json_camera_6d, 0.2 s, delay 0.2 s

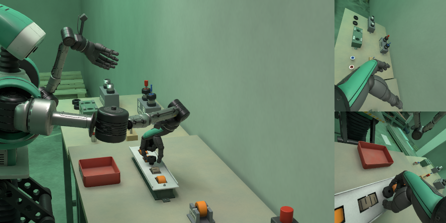R -55 170 1893, 0 96 29, -83 -16 53, 27, tips 15 18 124, 15 76 125, 6 43 74, -10 39 65, -22 39 59. L -213 -224 2142, 94 34 6, 12 -15 -98, 96, tips 15 12 123, 21 -106 124, 4 -106 125, -13 -107 122, -28 -104 102. Base. Camera 796, 1 -96 -30
{"right": {"position": [-0.055, 0.170, 1.893], "rotation": [-0.555, 0.240, -0.797, -0.832, -0.158, 0.532], "gripper": 0.027, "thumb": [0.015, 0.018, 0.124], "index": [0.015, 0.076, 0.125], "middle": [0.006, 0.043, 0.074], "ring": [-0.010, 0.039, 0.065], "little": [-0.022, 0.039, 0.059]}, "left": {"position": [-0.213, -0.224, 2.142], "rotation": [0.327, -0.927, 0.182, 0.120, -0.151, -0.981], "gripper": 0.096, "thumb": [0.015, 0.012, 0.123], "index": [0.021, -0.106, 0.124], "middle": [0.004, -0.106, 0.125], "ring": [-0.013, -0.107, 0.122], "little": [-0.028, -0.104, 0.102]}, "base": [0.000, 0.000, 0.000]}

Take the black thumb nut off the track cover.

{"right": {"position": [-0.056, 0.169, 1.892], "rotation": [-0.987, 0.041, -0.157, -0.162, -0.290, 0.943], "gripper": 0.027, "thumb": [0.016, 0.018, 0.125], "index": [0.015, 0.076, 0.125], "middle": [0.006, 0.043, 0.073], "ring": [-0.010, 0.040, 0.066], "little": [-0.021, 0.039, 0.059]}, "left": {"position": [-0.214, -0.224, 2.143], "rotation": [0.326, -0.928, 0.183, 0.121, -0.151, -0.981], "gripper": 0.096, "thumb": [0.015, 0.012, 0.123], "index": [0.021, -0.106, 0.124], "middle": [0.004, -0.106, 0.125], "ring": [-0.013, -0.107, 0.122], "little": [-0.028, -0.104, 0.102]}, "base": [0.000, 0.000, 0.000]}
